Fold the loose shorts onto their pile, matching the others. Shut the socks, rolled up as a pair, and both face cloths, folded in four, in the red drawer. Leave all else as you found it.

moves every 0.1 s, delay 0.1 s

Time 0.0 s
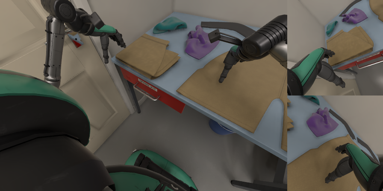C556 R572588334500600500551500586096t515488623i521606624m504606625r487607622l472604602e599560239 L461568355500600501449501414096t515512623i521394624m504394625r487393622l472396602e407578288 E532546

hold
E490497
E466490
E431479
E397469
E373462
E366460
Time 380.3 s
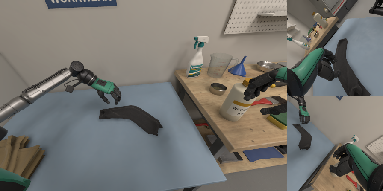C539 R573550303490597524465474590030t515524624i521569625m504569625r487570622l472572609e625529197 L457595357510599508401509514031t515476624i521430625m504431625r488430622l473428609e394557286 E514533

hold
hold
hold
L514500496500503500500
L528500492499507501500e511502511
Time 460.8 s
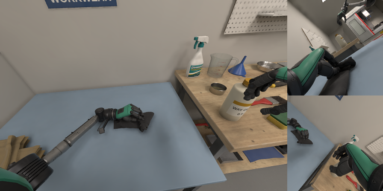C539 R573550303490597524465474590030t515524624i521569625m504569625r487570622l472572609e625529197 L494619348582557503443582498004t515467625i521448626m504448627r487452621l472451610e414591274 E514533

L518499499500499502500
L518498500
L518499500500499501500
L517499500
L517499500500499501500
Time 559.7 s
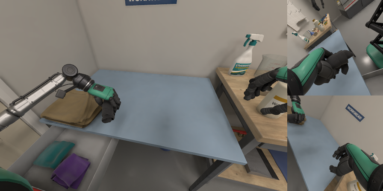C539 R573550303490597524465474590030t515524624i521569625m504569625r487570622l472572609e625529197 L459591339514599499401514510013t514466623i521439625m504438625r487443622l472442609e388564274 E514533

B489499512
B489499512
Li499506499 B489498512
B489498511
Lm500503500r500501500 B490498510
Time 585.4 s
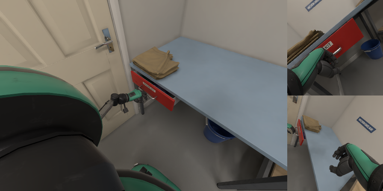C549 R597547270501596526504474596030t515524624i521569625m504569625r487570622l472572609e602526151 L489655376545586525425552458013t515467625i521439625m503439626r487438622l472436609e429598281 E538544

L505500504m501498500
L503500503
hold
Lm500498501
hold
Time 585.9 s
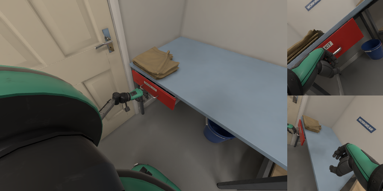C549 R597547270501597526504474596030t515524624i521569625m504569625r487570622l472572609e602526151 L491655378545586526425552458014t515467625i521439625m504439625r487438622l472436609e430598282 E538544

hold
L501500500r500499500
L503500501r500499500
L504500502499500500500r500500499
L505500503r500499500
L504500504
L504500504r500499501
L504500503
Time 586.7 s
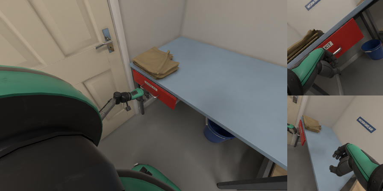C549 R597547270501596526504474596030t515524624i521569625m504569625r487570622l472572609e602526151 L493655379545586525426552457014t515467625i521439625m504439625r488439621l472436609e432598284 E538544

L504500503
L505500503
L505500504m499498501
L505500504
L504500503
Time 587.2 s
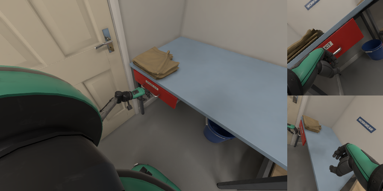C549 R597547270501596526504474596030t515524624i521569625m504569625r487570622l472572609e602526151 L495655381545586525426551457013t515467625i521439625m504439626r488439622l472436609e433598285 E538544

L504500503
L504500503m500499500
L504500504
L503500503m501501499r500501500
L503500503
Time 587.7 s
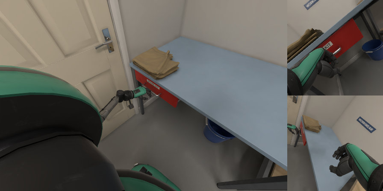C549 R597547270501596526504474596030t515524624i521569625m504569625r487570622l472572609e602526151 L496655382545586525425551457013t515467625i521439625m504439625r488439622l472436609e435598287 E538544

L504500503
L505500504r500499500
L506500505
L500501499r499497500
L499501499m499494502r499495501
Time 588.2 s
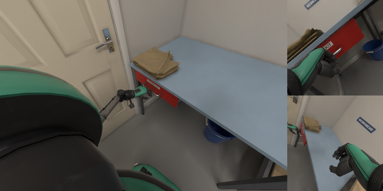C549 R597547270501596526504474596030t515524624i521569625m504569625r487570622l472572609e602526152 L497655384545585526426552458011t515467625i521439625m505444623r488443620l472436609e436598288 E538544

Lm499494502r499495501
hold
Lm499496502r500497501
hold
Rt500494500i500506500m500507500r500506500l500506500 L498499498t500505500i500495500m499490501r500491501l500495500
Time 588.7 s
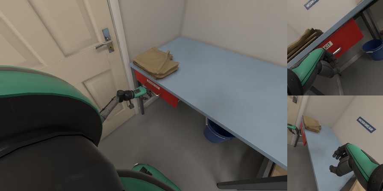C549 R597547270501596526504474596030t515524624i521569625m504569625r487570622l472572609e602526152 L497655382545586525426551457013t515467625i521439625m504440625r487439621l472436609e435598287 E538544

Rt500488500i500512500m500512500r500512500l500510500 L491499492t500511500i500489500m500484500r500490500l500490500
Rt500484500i500517500m500517500r500517500l500516500 L485499487t500516500i500484500m500476499r500483500l499485500
Rt500482500i500518500m500518500r500518499l500516498 L482499485t500518500i500482501m500478499r500481499l500485500
Rt500481500i500518500m500518500r500518499l500515496 L483498485t500519499i500482500m500485499r500481500l501484500
Rt500481499i500516500m500518500r500517500l501510496 L484498486t500519500i500482500m500488500r500483500l501485498
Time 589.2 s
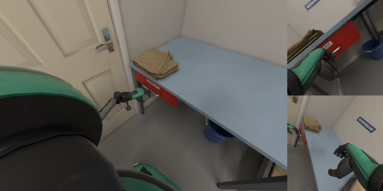C549 R597547270500597526504474596068t515506624i521589625m504589625r487589622l472591609e602526151 L491655377545586525425551458053t515485625i521421626m503414625r487419621l472419610e430598281 E538544

Rt500485499i500511500m500515500r500514500l500512494 L486498487500501501500t500519500i500483500m501488501r500486500l501486496
Ri500507499m500509500r500509500 L487497488t500518499i500486500m501485501r500487500l500489495
Ri500504499 L488494488500501501500t500512498i500491499m500488500r500487500l500491496
L488491487499501501500i500493498l499493497
L489487486l499493497
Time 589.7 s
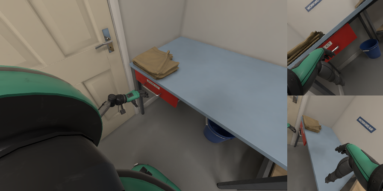C549 R597547270500597526504474596096t515488623i521605624m504606625r487606622l473603603e602526151 L484653371544586525424550458096t515511623i521398626m504395626r487395622l473402606e423597274 E538544

L489484486499501501500l499494497
L491483486
L492481487499501501500
L493481487499501501500e481489490
L494479488499501501500
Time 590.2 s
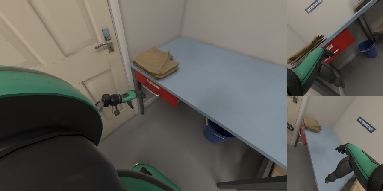C549 R597547270500597526504474596096t515488623i521606624m504606625r487607622l473603603e602526151 L480645364543588523423548459096t515512623i521397625m504393625r487393622l472395602e415593268 E538544

L495480490499501501500
L497480491499501501500
L499482492499502502500
L500482493
L500482494499501502500
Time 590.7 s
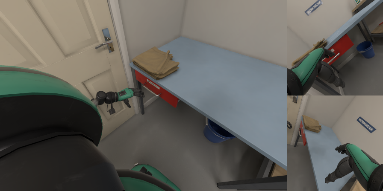C549 R597547270500597526504474596096t515488623i521606624m504606625r487607622l473603603e602526151 L478635359541589521421546460096t515512623i521397625m504393625r487393622l472395602e408588265 E538544

L500481494499501502500
L501480494499501502500
L501481493499501502500
L501481493499501502500
L501480494499502502500
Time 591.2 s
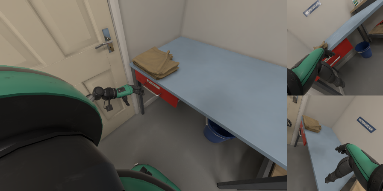C549 R597547270500597526504474596096t515488623i521606624m504606625r487607622l473603603e602526151 L478626356538591519419542460096t515512623i521397625m504393625r487393622l472395602e403583264 E538544

L502479494
L502479494499501501500
L502480493499501502500
L502479494499501502500e491488504
L503479494499501502500
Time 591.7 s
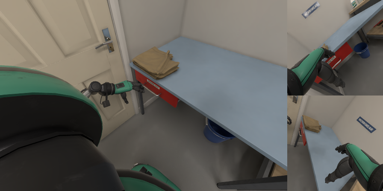C549 R597547270500597526504474596096t515488623i521606624m504606625r487607622l473603603e602526151 L479616352535592517416539461096t515512623i521397625m504393625r487393622l472395602e398578265 E538544

L503478495499501502500
L504478494499502502500
L504478494499501502500
L504478494499501502500
L504477495499501502500
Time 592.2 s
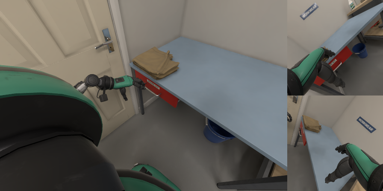C549 R597547270500597526504474596096t515488623i521606624m504606625r487607622l473603603e602526151 L481605349533593515415536462096t515512623i521397625m504393625r487393622l472395602e396574267 E538544

L503481496
L502490498499501501500
hold
hold
hold
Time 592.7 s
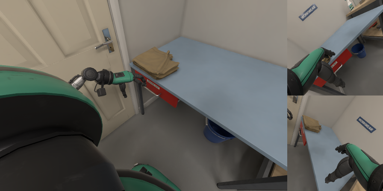C549 R597547270500597526504474596096t515488623i521606624m504606625r487607622l473603603e602526151 L482599348531594513413533463096t515512623i521397625m504393625r487393622l472395602e395572269 E538544

hold
hold
hold
hold
hold
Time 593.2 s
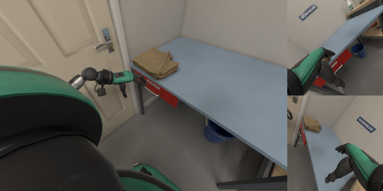C549 R597547270500597526504474596096t515488623i521606624m504606625r487607622l473603603e602526151 L482599348531594513413534463096t515512623i521396625m504393625r487393622l472395602e395573269 E538544

hold
hold
hold
hold
hold
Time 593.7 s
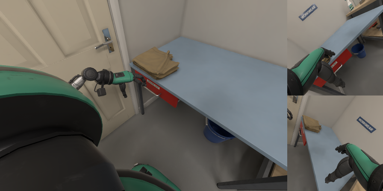C549 R597547270500597526504474596096t515488623i521606624m504606625r487607622l473603603e602526151 L482599348531594513413534463096t515512623i521396625m504393625r487393622l472395602e395573269 E538544

done
